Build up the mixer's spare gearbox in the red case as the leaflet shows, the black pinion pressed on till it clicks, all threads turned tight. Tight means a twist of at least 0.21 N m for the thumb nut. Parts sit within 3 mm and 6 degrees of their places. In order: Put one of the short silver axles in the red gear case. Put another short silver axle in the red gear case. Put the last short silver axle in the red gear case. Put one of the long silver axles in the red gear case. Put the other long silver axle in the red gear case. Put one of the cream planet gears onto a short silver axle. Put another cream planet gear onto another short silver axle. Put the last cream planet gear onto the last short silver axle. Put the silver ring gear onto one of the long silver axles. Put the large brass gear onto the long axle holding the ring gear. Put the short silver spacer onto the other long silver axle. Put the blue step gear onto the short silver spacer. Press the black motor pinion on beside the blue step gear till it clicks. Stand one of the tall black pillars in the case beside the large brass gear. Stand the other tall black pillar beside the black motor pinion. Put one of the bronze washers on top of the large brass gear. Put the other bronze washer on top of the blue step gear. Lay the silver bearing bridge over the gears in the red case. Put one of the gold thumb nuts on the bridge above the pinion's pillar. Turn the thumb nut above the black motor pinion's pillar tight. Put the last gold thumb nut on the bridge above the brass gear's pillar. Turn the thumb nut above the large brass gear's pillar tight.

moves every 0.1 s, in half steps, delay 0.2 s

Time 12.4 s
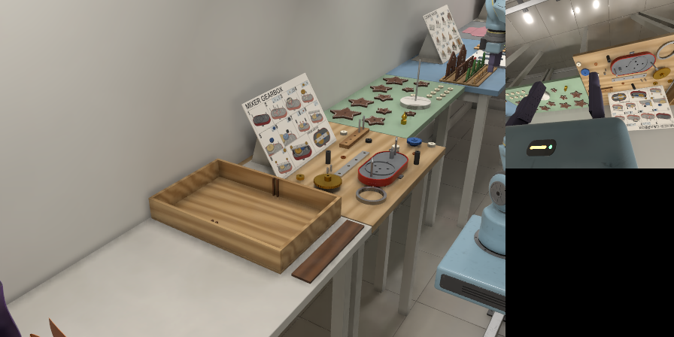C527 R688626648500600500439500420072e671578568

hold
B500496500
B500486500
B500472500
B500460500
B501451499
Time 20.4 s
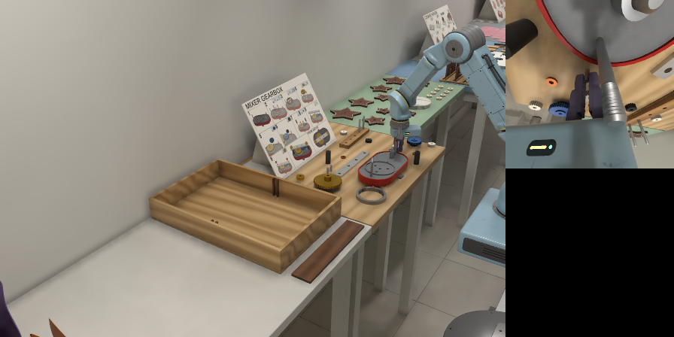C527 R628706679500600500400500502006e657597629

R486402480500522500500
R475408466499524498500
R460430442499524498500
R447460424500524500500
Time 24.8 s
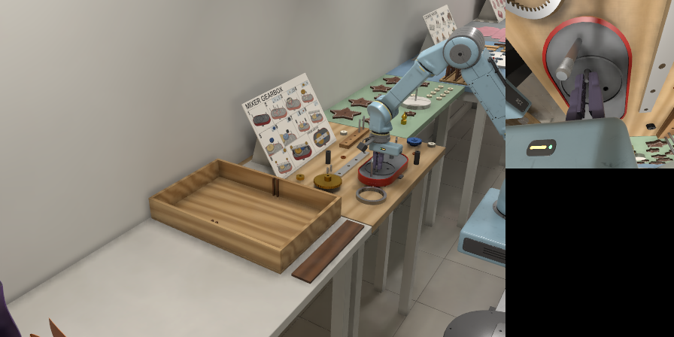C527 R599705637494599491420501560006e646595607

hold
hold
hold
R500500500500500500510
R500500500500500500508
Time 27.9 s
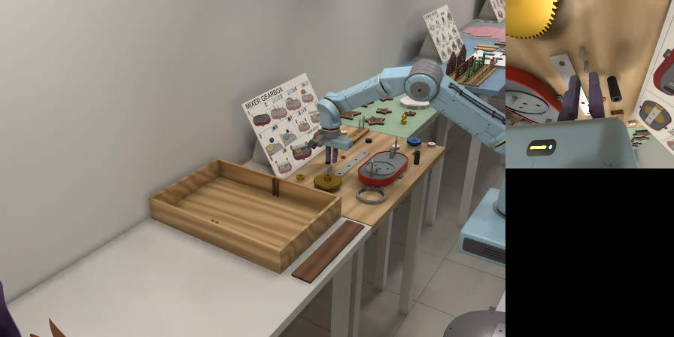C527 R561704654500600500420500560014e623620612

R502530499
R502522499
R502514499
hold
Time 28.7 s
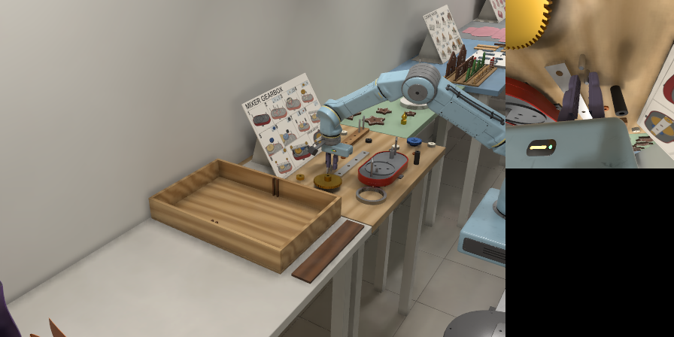C527 R561711654500600500420500560014e621622613

hold
hold
hold
hold
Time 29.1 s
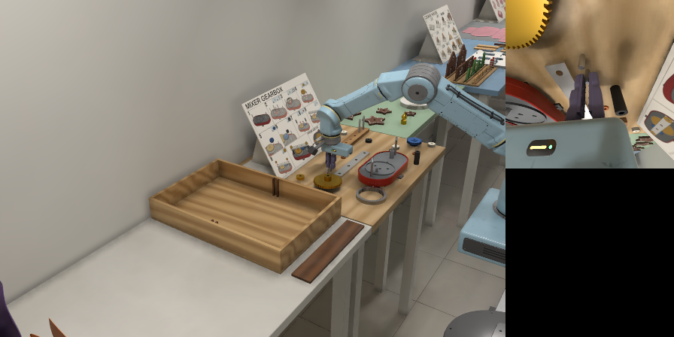C527 R561711654500600500420500560006e621622613

hold
R502486499
R508470498
R528454496
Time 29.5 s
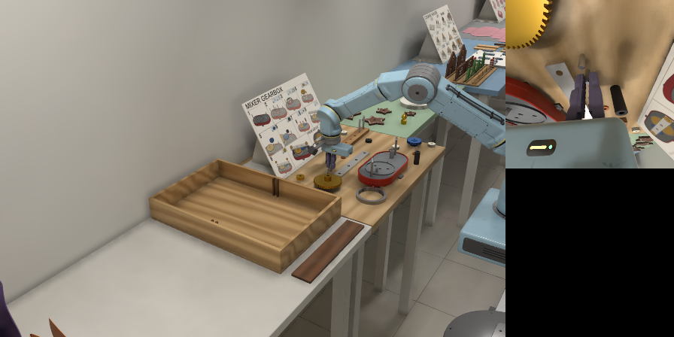C527 R562710654500600500420500560006e622621613

R550450494
R573460490
R589476485
R597490483
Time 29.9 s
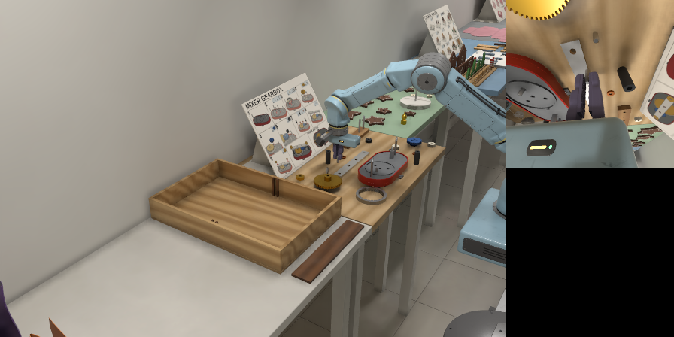C527 R572700653499600500420499560006e630610610

R597496483
R587502486
R575504489501500497500
R549510492
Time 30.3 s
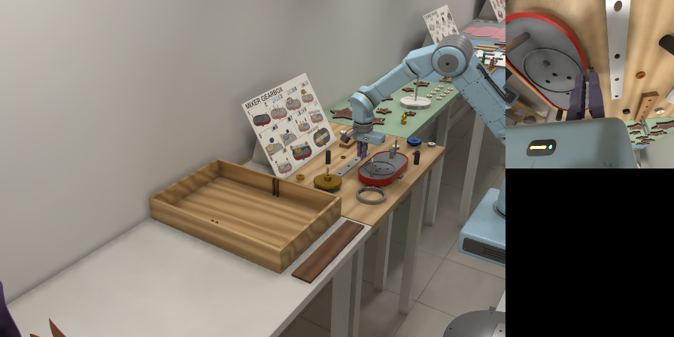C527 R592699649499600500420499560006e642598607

R526514494
R511512498
hold
hold
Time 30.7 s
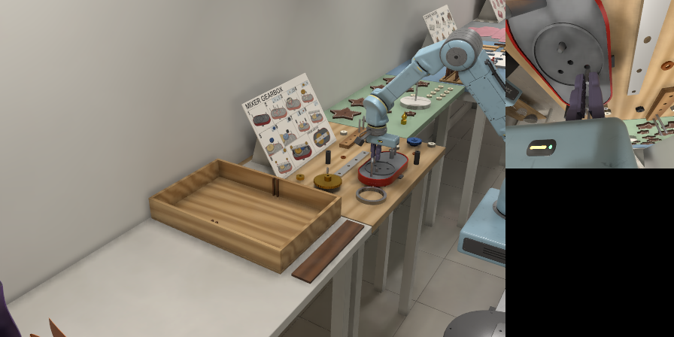C527 R600701648500600500420500560006e645596606

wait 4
R500502500
R500506500499500503500
R500510500
R500510500
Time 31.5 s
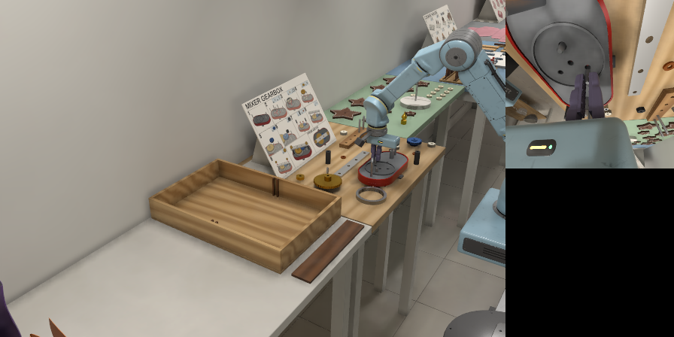C527 R600702648500600500420500560006e645596607

R499512498
R500512500
R500510500
R500510500
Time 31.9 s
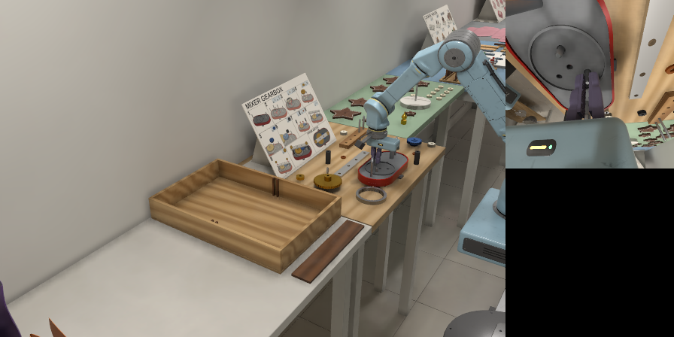C527 R600704648499600500420499560006e643597608

R500510500
hold
hold
R500500500500500500510
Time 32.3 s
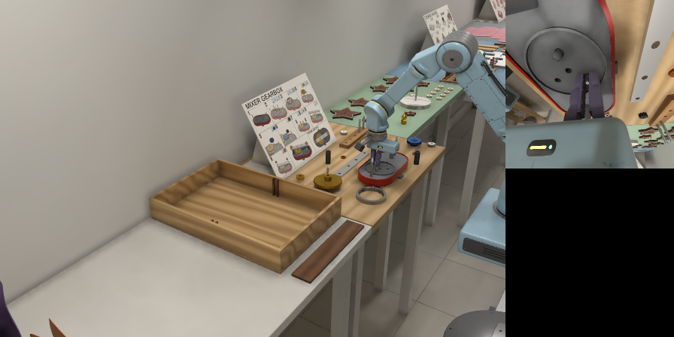C527 R600706648499600500420499560006e643598608

R500500500500500500508
hold
hold
hold
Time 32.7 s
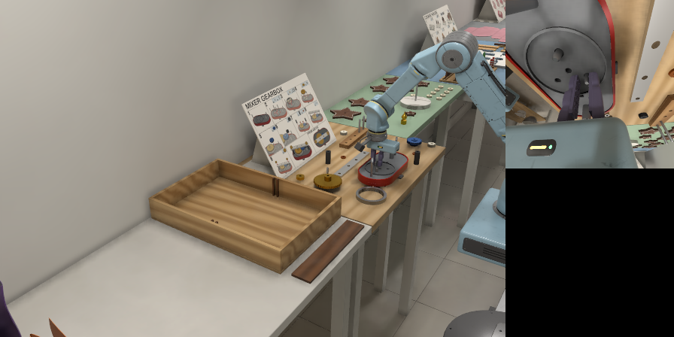C527 R600706648499600500420499560014e643598608

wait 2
R498496501
R498486501
R496474500
R488468500500502500500
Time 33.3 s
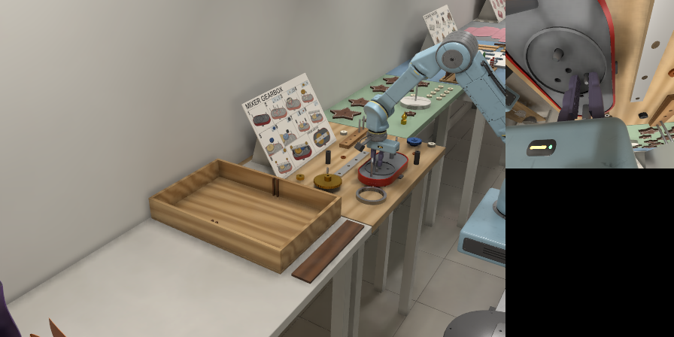C527 R600705648499600500420499560014e643597608

R475470501
R450480501500504500500
R426492504500506500500
R410500504499508498500
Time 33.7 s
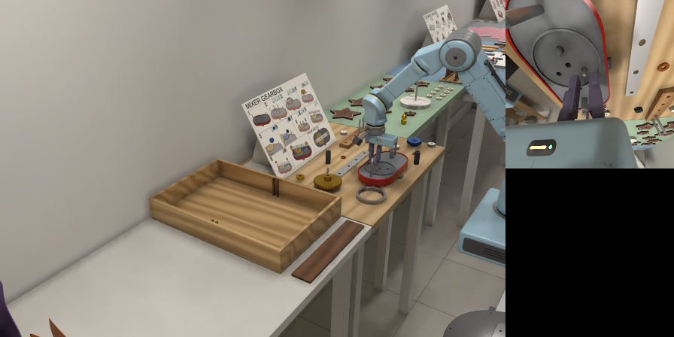C527 R595699648499600500421499561014e643597606

R404502502499508498500
R404504502500508500500
R404506502501508502500
R416514503501506502500
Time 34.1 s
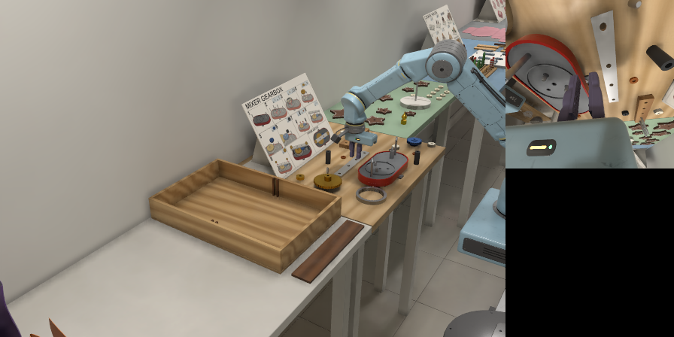C527 R576699649500600499425501566014e630608607

R432522502500506500500
R457526502
R482524501501502502500
R496514500
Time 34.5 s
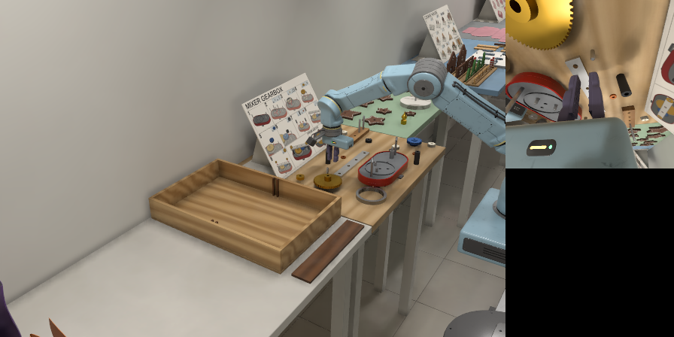C527 R559702649501600499428501570014e621620608

hold
R500500500500500500500
hold
hold
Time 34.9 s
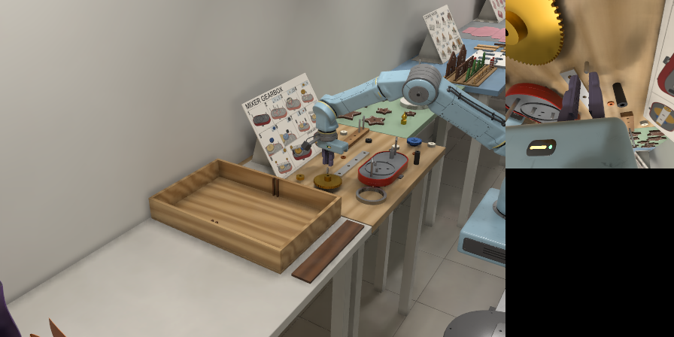C527 R557705649500600500429500570014e620621608

R501514502
R501526502
R501528502
R502522499
R502514499
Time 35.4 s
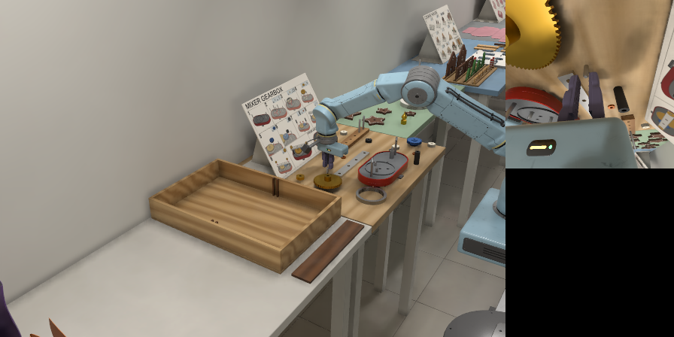C527 R558709650500600500429500570014e619623609

hold
hold
R500500500500500500486
hold
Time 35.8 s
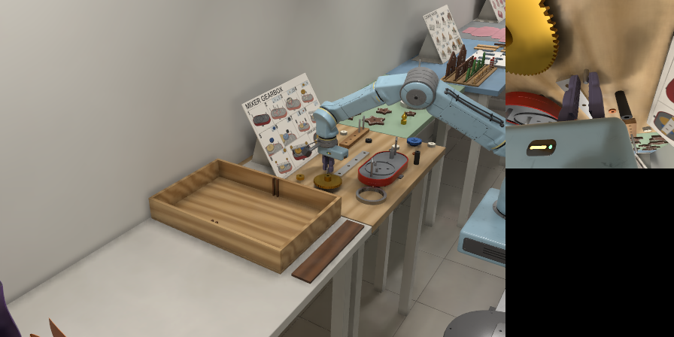C527 R558711649500600500429500570014e619624609

hold
hold
hold
hold
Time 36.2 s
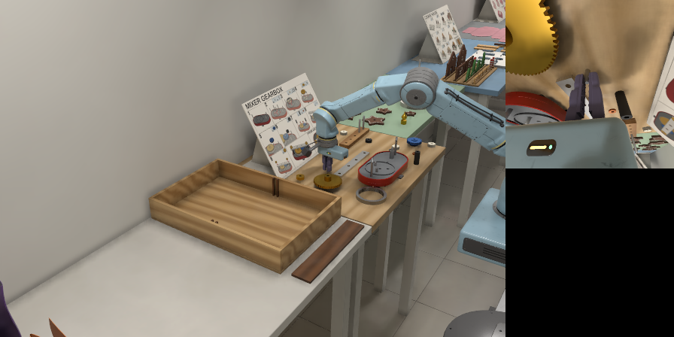C527 R558711650500600500429500570006e619624609

hold
hold
R503484498500504500500
R511468498500508500500
R534456494500514500500
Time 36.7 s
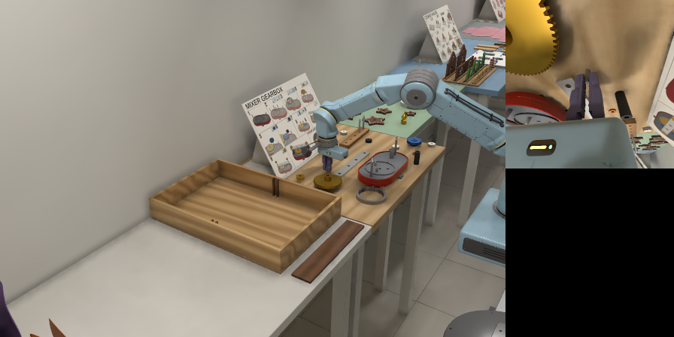C527 R558710649500600500429500570006e619623609

R558452492500520500500
R578460487500524500500
R590476484499526498500
R599488484499526498500
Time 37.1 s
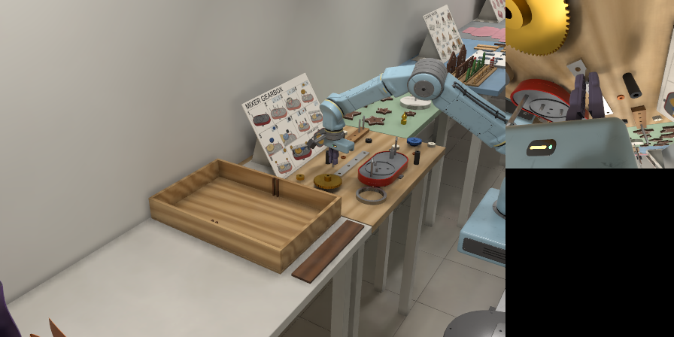C527 R567701648499600500438500578006e627611604

R600494486500526500500
R601498483500526500500
R599500484499526498500
R589502485499522498500
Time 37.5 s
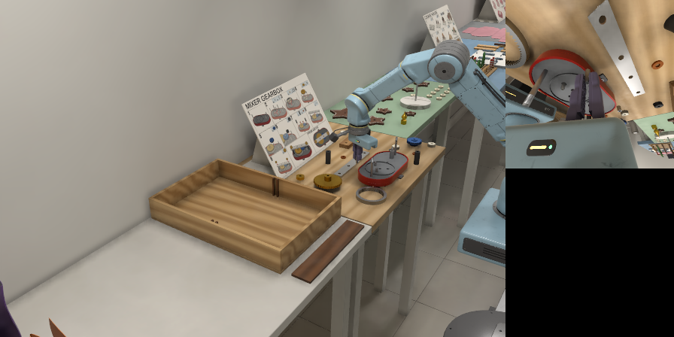C527 R589699645499600500455500589006e639598599

R576504488499520498500
R553510492502516499500
R528514496502510499500
R511510498
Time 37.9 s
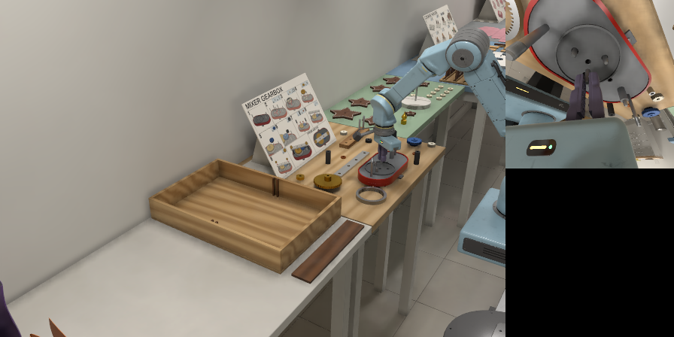C527 R607699642500600500470500596006e647592597

R504504500
hold
hold
hold
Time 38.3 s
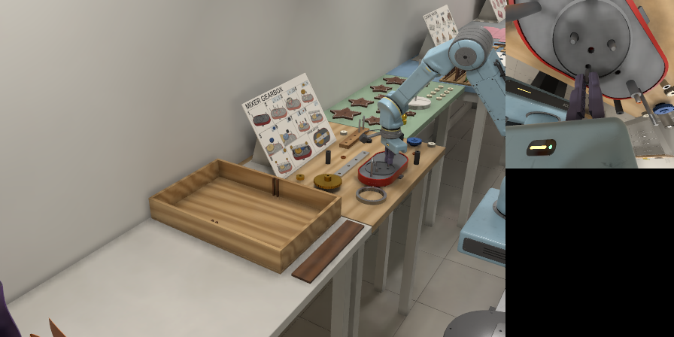C527 R610701641500600500473500596006e647592597

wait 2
R498502501498500501500
R498504501
R498508501497500499500
R500510500
R500510500
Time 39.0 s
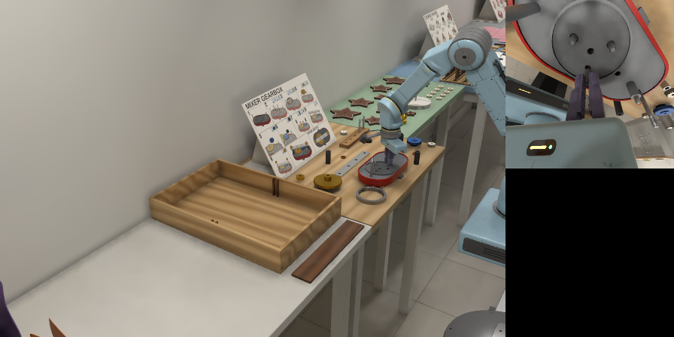C527 R609702641500600499473501596006e646593598

R500508500
R500508500
R500510500
R500512500
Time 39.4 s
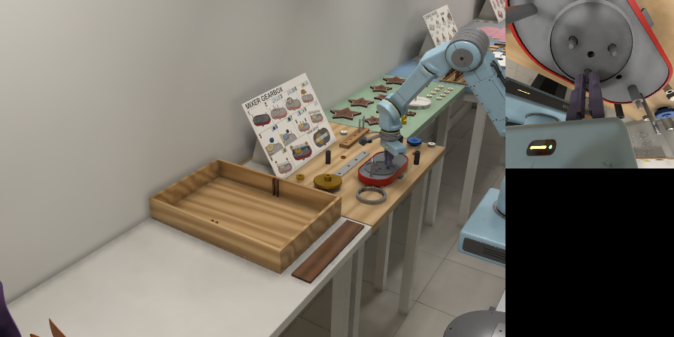C527 R609704642500600499473501596006e645594598

R498510501
R498508501
hold
hold
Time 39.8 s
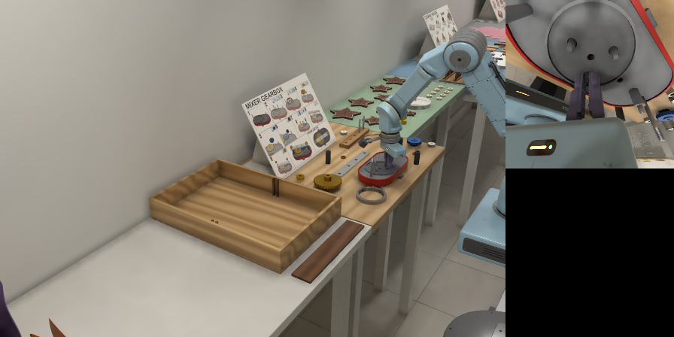C527 R610706642501600498473502596006e644595599

hold
R500500500501500502510
R500500500501500502508
hold
hold
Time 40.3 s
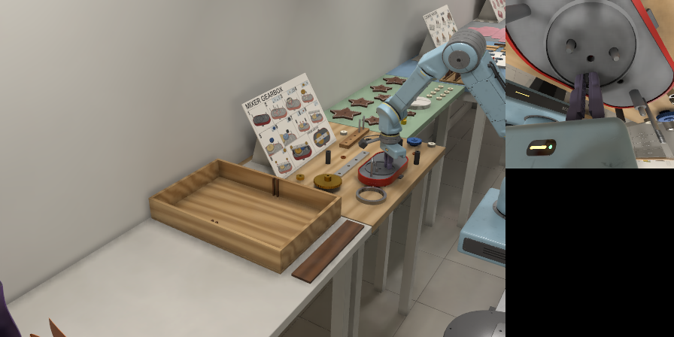C527 R610706642500600499473501596011e644595599

hold
hold
hold
R498500501
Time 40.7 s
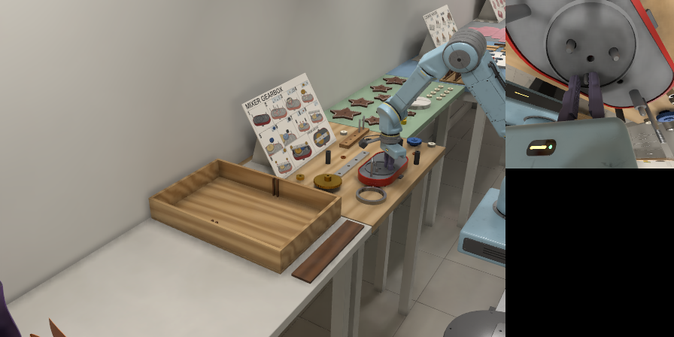C527 R610706642500600499473501596014e644595599

R499496503
R499482503
R500466504500498500500
R498448517499492498500
